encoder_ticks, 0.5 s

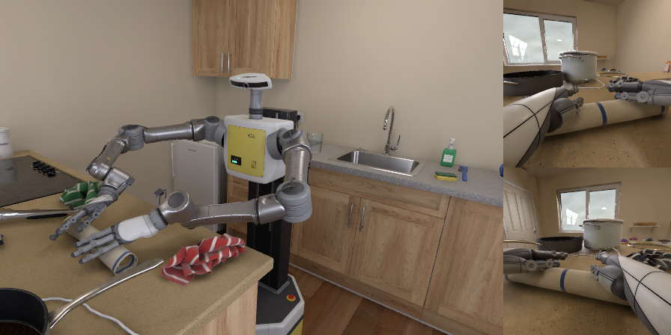R joints 76 47 -77 78 -128 22 -97, 794 -40 916, 23 61 -76, 97 -5 25, 40, tips 30 105 101, 29 155 105, 5 166 110, -19 156 106. L joints 63 45 -73 92 22 -31 105, 794 43 916, 23 -60 -77, -97 -4 -25, 39, tips 30 -105 101, 29 -155 105, 5 -165 110, -19 -156 107. Torso joints 653. Base. Camera 1169 821 1400, -77 -57 -28, -61 79 4
2913,2582,1169,2930,593,2300,948,40,30,105,101,29,155,105,5,166,110,-19,156,106,2770,2558,1220,3090,2296,1690,3238,39,30,-105,101,29,-155,105,5,-165,110,-19,-156,107,653,0,0,2048

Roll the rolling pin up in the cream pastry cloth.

2937,2563,1130,2871,658,2260,904,40,31,104,101,29,154,105,5,166,110,-19,156,105,2782,2541,1216,3046,2317,1712,3221,41,30,-105,102,29,-155,105,5,-166,110,-19,-158,104,653,0,0,2048
